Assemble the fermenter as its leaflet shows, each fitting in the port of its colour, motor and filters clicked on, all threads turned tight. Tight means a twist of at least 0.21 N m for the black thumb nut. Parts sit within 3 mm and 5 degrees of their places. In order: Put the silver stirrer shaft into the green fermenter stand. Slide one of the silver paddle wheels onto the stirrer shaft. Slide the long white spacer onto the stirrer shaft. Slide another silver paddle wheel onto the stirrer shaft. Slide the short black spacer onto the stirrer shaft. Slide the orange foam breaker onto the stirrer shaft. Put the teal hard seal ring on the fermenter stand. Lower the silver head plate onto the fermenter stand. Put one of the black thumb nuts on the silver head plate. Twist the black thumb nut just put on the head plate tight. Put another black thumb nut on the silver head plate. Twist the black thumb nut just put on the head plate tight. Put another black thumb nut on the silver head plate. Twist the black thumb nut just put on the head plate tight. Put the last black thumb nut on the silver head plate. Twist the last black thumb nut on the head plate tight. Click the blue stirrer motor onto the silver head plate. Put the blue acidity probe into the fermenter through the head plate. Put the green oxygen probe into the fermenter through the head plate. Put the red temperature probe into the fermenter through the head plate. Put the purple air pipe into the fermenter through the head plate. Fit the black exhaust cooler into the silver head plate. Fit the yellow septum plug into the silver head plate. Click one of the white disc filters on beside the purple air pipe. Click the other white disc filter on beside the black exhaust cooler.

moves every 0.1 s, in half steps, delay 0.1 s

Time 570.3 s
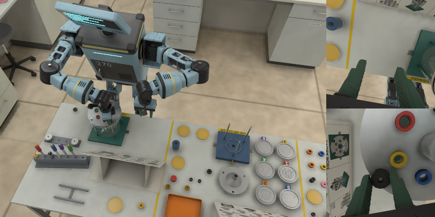C554 R424834467500600500499500600028e354760494 L479811462500600500402500520045e549758495

hold
hold
R502494501500500500514
R502490501500494500500
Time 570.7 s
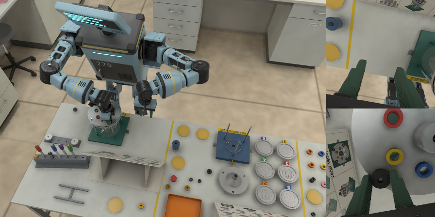C554 R424834467500600500503500600029e355760494 L479811462500600500402500520045e549758495

R499492502502454501500
R498498499502412501500e498508499
R498502499500396500500
R500502500500392500500
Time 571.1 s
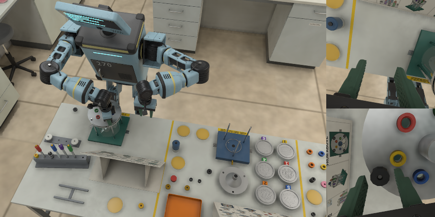C554 R424832467499600501469499595042e354761494 L479811462500600500402500520045e549758495

R499500502500390500500e498510499
R500500500500390500500
R500500500500392500500
R500502500503392499500e500510500
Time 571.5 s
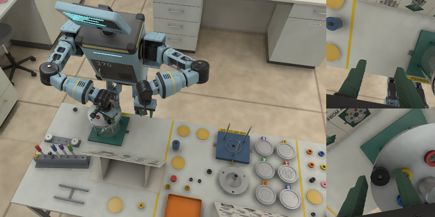C554 R424832467499600500406499533042e354764493 L479811462500600500402500520045e549758495

R500500500501392498500
R500500500500390500500
R499502502500392500500e501506498
R500498500500392500500
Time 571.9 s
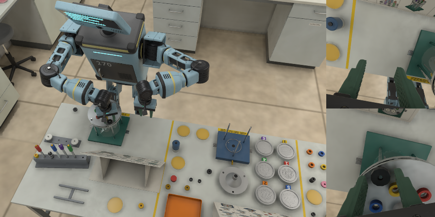C554 R424833467499600501407499463042e353766493 L479811462500600500402500520045e549757495

R500500500500392500500
R500500500500392500500e500506500
R500500500500390500500
R500500500500390500500
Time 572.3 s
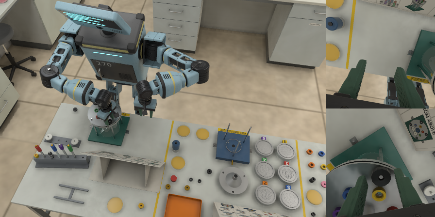C554 R424832467498600500473500404042e353767493 L479811462500600500402500520045e549757495

R500502500502392501500e500504500
R501500498500392500500
R501498498501392498500
R500500500501392498500e498502499
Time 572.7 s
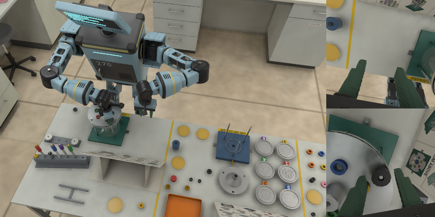C554 R424832467498600500552501415042e353769493 L479811462500600500402500520045e549757495

R500500500500390500500
R500500500500390500500
R500500500500392500500e497504501
R500500500500390500500
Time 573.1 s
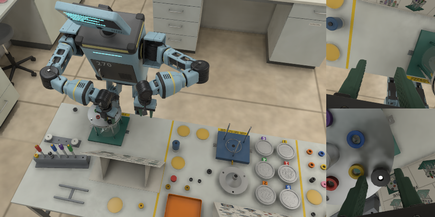C554 R424832467498600500596501471042e353769493 L479811462500600500402500520045e549758495

R500500500501390498500
R500502500501390498500e498504499
R498500499500390500500
R500500500500400500500
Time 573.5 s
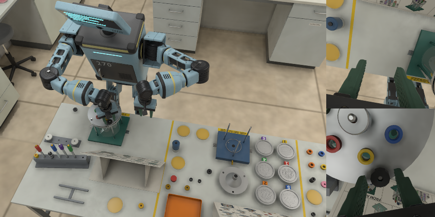C554 R424833467499600500581501559042e352771493 L479811462500600500402500520045e549758495

R500504500500438500500
R500506500500478500500
R500506500
hold
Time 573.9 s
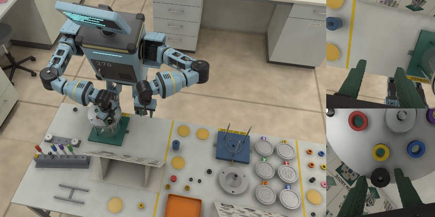C554 R424833467499600500553501585042e352772493 L479811462500600500402500520045e549758495

R500500500500500500500
R500500500500500500477
hold
hold
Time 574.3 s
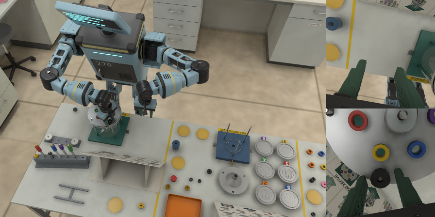C554 R424833467499600500553501585029e352772493 L479811462500600500402500520045e549758495

hold
R500500500500506500500
R500500500500542500500e500492500
R500500500500582500500
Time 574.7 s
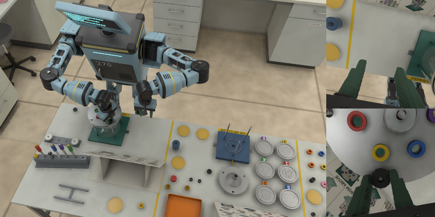C554 R424833467499600500563501577028e352771493 L479811462500600500402500520045e549758495

R500500500500600500500
R500500500500602500500e502494501
R500500500500604500500
R499500502499602502500
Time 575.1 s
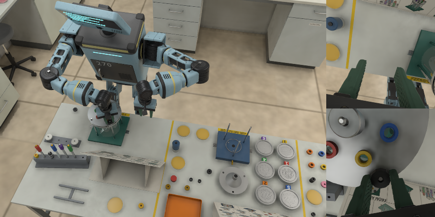C554 R424834467499600500599501512028e353770493 L479811462500600500402500520045e549757495

R499500502499604502500e503496499
R499500502499602502500
R499498502499602502500
R499498502500602500500e504492500
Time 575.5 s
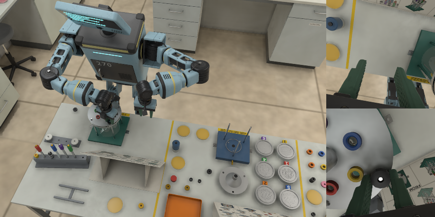C554 R424834467499600499585501447028e353770493 L479811461500600500402500520045e549758495

R499498502500604500500
R499498502500604500500
R499498502500602500500e503494499
R499498502502602501500
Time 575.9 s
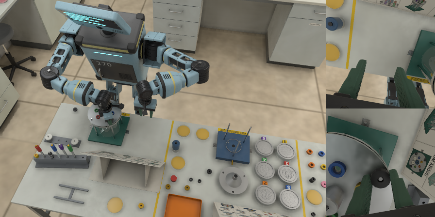C554 R424834467499600500514500401028e353769493 L479811461500600500402500520045e549757495

R499498502502604501500
R499498502499604502500e503492499
R499498502499604502500
R499498502500602500500e503490499
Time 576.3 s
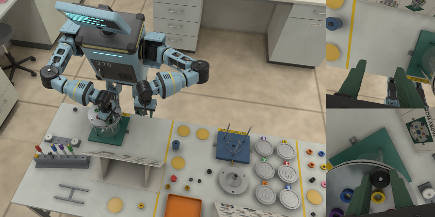C554 R424834467498600500448499414028e353768493 L479811461500600500402500520045e549758495

R499498502500604500500
R499498502500604500500
R499498502500602500500e504490502
R501498503501602503500
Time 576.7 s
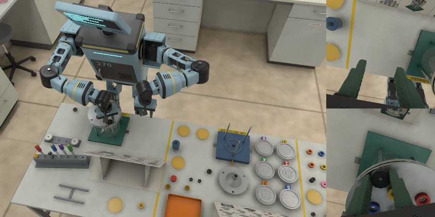C554 R424834467499600500401499484028e353766493 L479811461500600500402500520045e549758495

R501498503502604501500
R502498501500604500500e500490500
R500498500500604500500
R500498500500596500500
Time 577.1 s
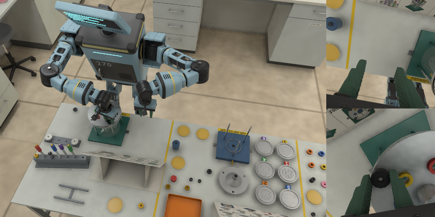C554 R424834467499600501413499549028e354765493 L479811462500600500402500520045e548757495

R500498500499562502500
R500498500499526502500
hold
hold
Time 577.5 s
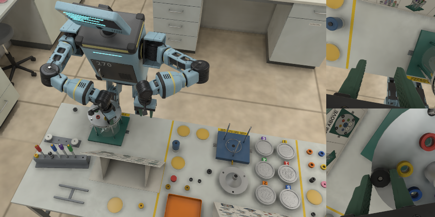C554 R424834467499600500436499577029e354764493 L479811462500600500402500520045e549758495

R500498500500502500515
hold
hold
hold
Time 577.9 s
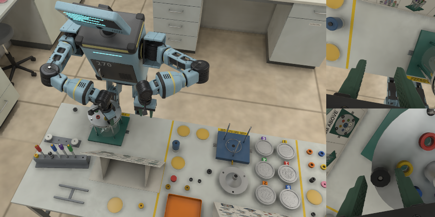C554 R424833467499600500437499578044e354764493 L479811462500600500402500520045e549758495

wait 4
R500502500
hold
hold
hold
R494474504499494497500e487480505
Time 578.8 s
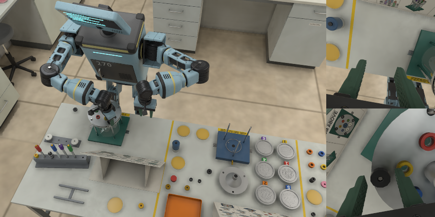C554 R424834467499600501437499578044e354764493 L479811462500600500402500520045e549758495

R484452510499488497504e474468508
R469454519501478498500e459472512
R456474528501468498500
R451482530500462500500
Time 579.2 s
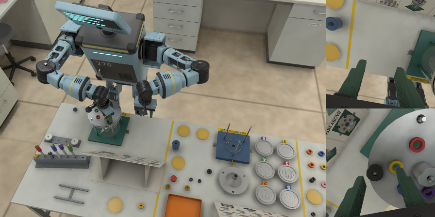C554 R421827469500600500430500571048e349760495 L479811462500600500402500520045e549758495

R451490532500462500500
R451492532500462500500
R451494534500462500500
R451494534502462501500
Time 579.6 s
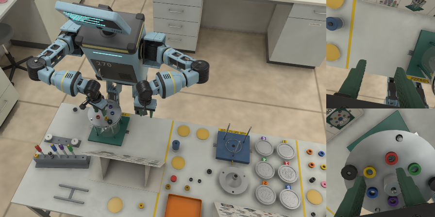C554 R409823477501600500411501545048e333758500 L479811462500600500402500520045e549758495

R451494534502462501500
R451500534500462500500e452494526
R452508537500462500500
R452512537500462500500
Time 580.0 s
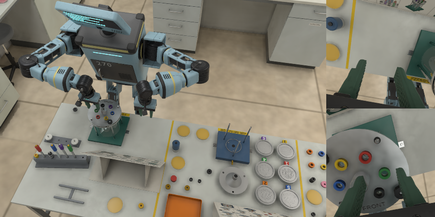C554 R398823485501600500402501518048e323758505 L479811462500600500402500520045e549758495

R452516537502462501500
R452516537502462501500
R452516537499462502500
R452518537499462502500
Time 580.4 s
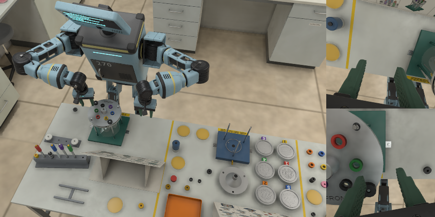C554 R387826493500600501401500488048e312761512 L479811462500600500402500520045e549758495

R451524539500462500500
R451538539500462500500
R453554539500462500500e459526540
R453568539500462500500
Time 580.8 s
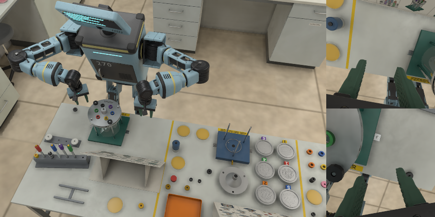C554 R377833501500600500408500460048e302766521 L479811462500600500402500520045e549758495

R453576539500462500500
R452582541500462500500
R452580541500462500500
R453580542500462500500e471534546
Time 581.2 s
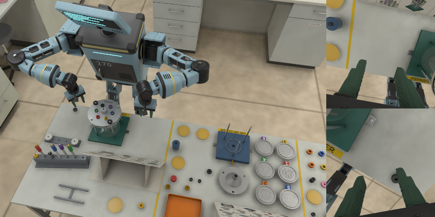C554 R366850510500600501424501435048e294776532 L479811462500600500402500520045e549758495

R453580544499462502500e475530548
R453578544499464502500e477530549
R455572538500466500500e479532554
R464562534500472500500e483536550
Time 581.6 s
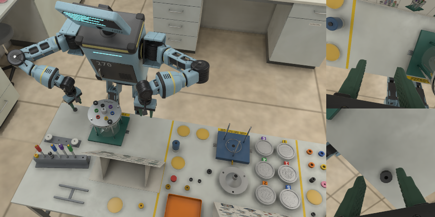C554 R356868519499600501445500416048e289783543 L479811462500600500402500520045e549758495

R474542523498480499500
R486522511500488500500
R496506503
R500500500
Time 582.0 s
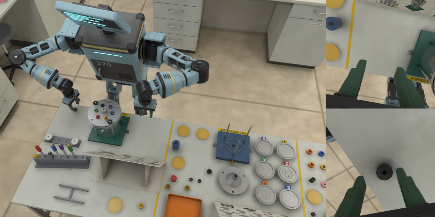C554 R351875523500600500457500410048e287785547 L479811462500600500402500520045e549758495

hold
R498502499
R494518499500498500500
R488536497500496500500e502520505
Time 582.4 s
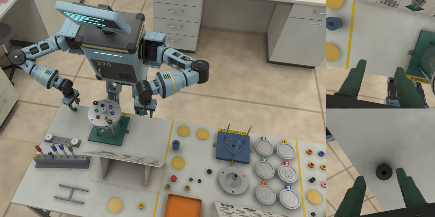C554 R351877523500600501457500410048e288786547 L479811462500600500402500520045e549757495

R490540498e503528508
R496532500e503524504
R500518500
hold
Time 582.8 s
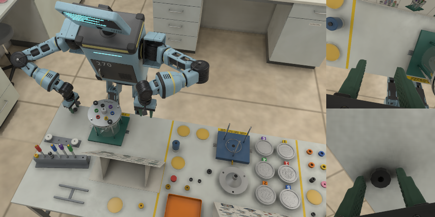C554 R350884523500600501458501409048e288791548 L479811462500600500402500520045e549758495

hold
R500500500500500500460
R500500500500500500460
R500500500500500500460
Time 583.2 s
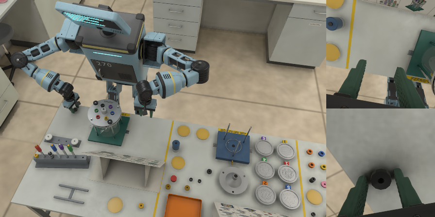C554 R350884523500600501458500409034e288791548 L479811462500600500402500520045e549758495

hold
hold
hold
R504472495500496500500
R510442489500492500500
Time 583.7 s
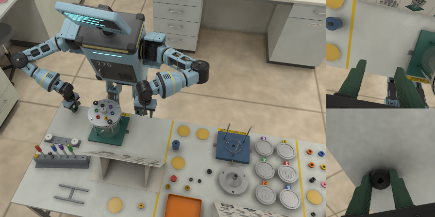C554 R350882523500600500459500409028e288790548 L479811462500600500402500520045e549758495

R524426474500480500500
R539424461500468500500
R546424453500464500500
R547426452500462500500e529460434
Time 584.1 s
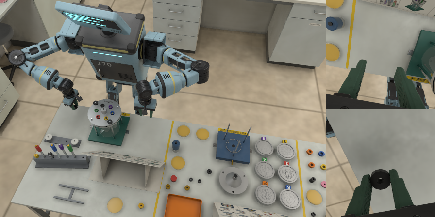C554 R357865515500600500479500402028e290783541 L479811462500600500402500520045e549758495

R546426453500462500500
R546426453500462500500
R546428453500464500500
R547426452500464500500
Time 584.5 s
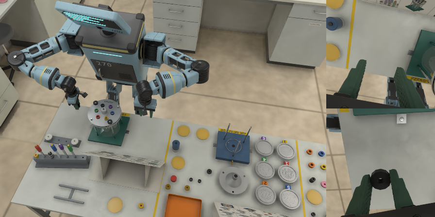C554 R367849505499600500507500400028e297774528 L479811462500600500402500520045e548758495

R547424452500462500500
R546426453500462500500
R546430453500462500500e541456460
R546440453500462500500e542460462
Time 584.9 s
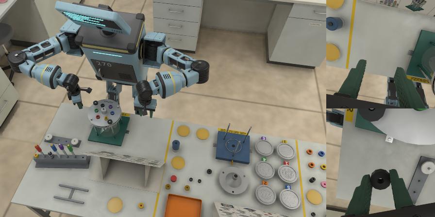C554 R376835496499600500532500405028e303767520 L479811462500600500402500520045e548758495

R547462452499462497500e544476463
R546488453499464497500
R546498453500464500500
R545500453499464502500
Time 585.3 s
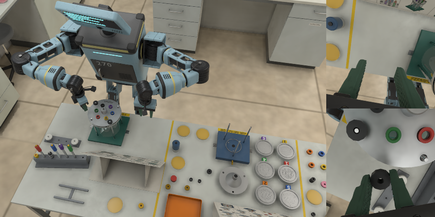C554 R386828486500600500558500418028e313762511 L479811462500600500402500520045e548758495

R544500454498464499500
R542500458498466499500
R533500467498472499500
R524500478498480499500
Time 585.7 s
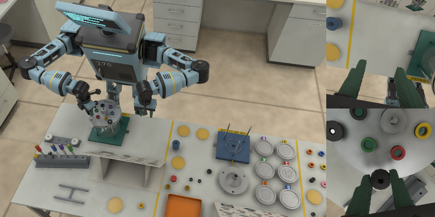C554 R396828475499600500578501438028e325763503 L479811462500600500402500520045e549758495

R512500488
R504500495500498500500
hold
hold
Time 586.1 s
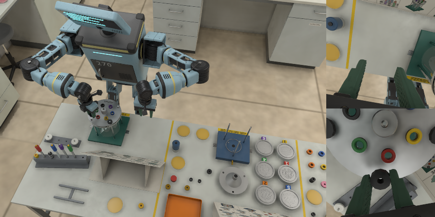C554 R398828474499600500581500441028e327763502 L479811462500600500402500520045e549758495

R493510492
R489520486499500502500
R491524487
R496520494
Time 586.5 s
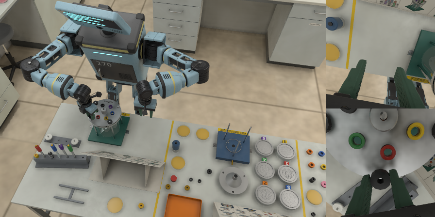C554 R397830472499600499581501441028e327765502 L479811462500600500402500520045e549758495

R500516500
R500512500
R500508500
Re503494499
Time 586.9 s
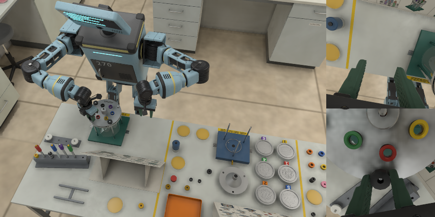C554 R396834471499600499581501441028e327767501 L479811462500600500402500520045e549758495

hold
hold
R500502500500546500500
R499502502500592500500
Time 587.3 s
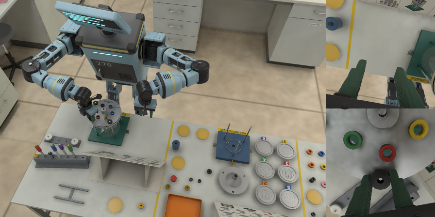C554 R396834471499600499579501438028e327766501 L479811462500600500402500520045e549758495

R499502502500610500500e503494499
R499502502500610500500
R499502502500610500500
R499502502500610500500e503494499
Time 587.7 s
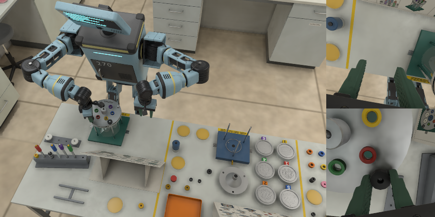C554 R396834472499600500499500400028e327765501 L479811462500600500402500520045e549758495

R500502500500610500500
R500502500500610500500
R500502500500610500500e502494501
R502500501500610500500
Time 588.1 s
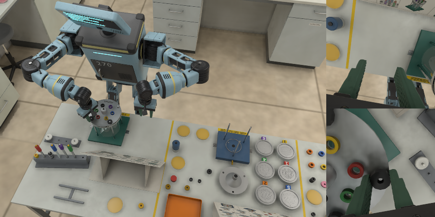C554 R396834472499600500425499434028e328764501 L479811462500600500402500520045e549758495

R502500501500608500500
R502500501500610500500e503492499
R500500500500610500500
R500500500502610501500
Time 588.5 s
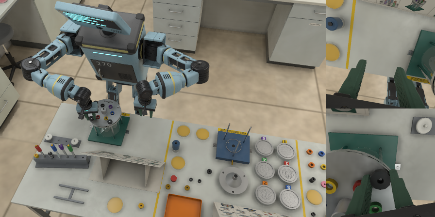C554 R397834472499600500400499509028e328763501 L479811462500600500402500520045e549758495

R501500498500610500500e504490500
R501500498500608500500
R501500498500610500500
R501500498500612500500e504490500
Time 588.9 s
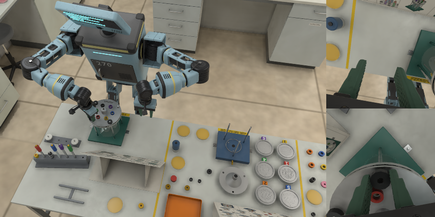C554 R397834472500600500440500580028e328761502 L479811462500600500402500520045e549758495

R501500498500610500500
R501500498499602502500
R501500498500564500500
R500500500500522500500
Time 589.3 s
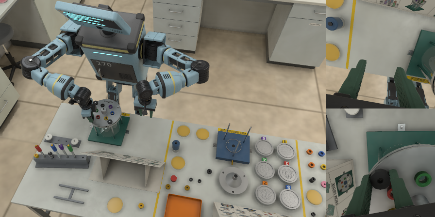C554 R397834472500600500504500600028e329760502 L479811462500600500402500520045e549758495

hold
hold
R500496500500500500514
R498492499500494500500
R498492499500456500500e499492502
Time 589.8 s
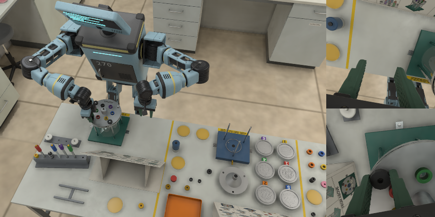C554 R397833472500600500505500600041e328759502 L479811462500600500402500520045e549758495

R499498502500414500500
R500502500500394500500
R500502500500390500500e498510499
R500500500500390500500
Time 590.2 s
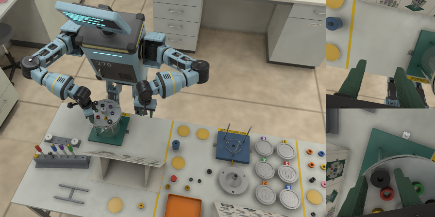C554 R397833472500600500445500583042e328761502 L479811462500600500402500520045e549758495

R500500500500392500500
R500502500500392500500e501508498
R500500500500392500500
R500500500500392500500
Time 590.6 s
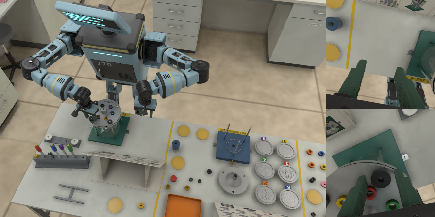C554 R397833472500600500401499516042e328762502 L479811462500600500402500520045e549758495

R499500502500392500500e500506500
R499500502500392500500
R500500500500392500500
R498502499502390501500e501504498
